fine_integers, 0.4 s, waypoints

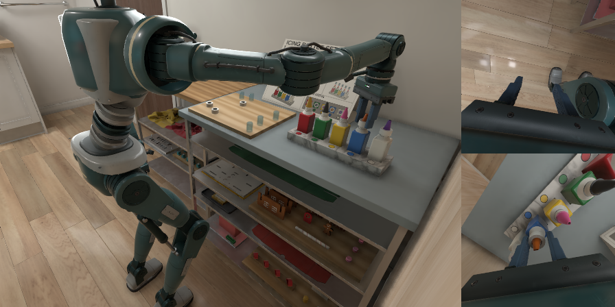R 475 -579 987, -1 0 -100, 54 84 -1, 35. L 144 290 462, -1 0 -100, -1 -100 0, 61. Base. Camera -311 -790 1309, 61 59 -53, 70 -71 1
47533,-57943,98725,-8741,-30083,93,3498,14362,28984,46207,31367,-127,-191,6136,0,0,0

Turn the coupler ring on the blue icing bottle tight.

47589,-58027,98756,-8820,-30064,101,2298,14333,28931,46231,31413,21,6,6136,13,16,-3
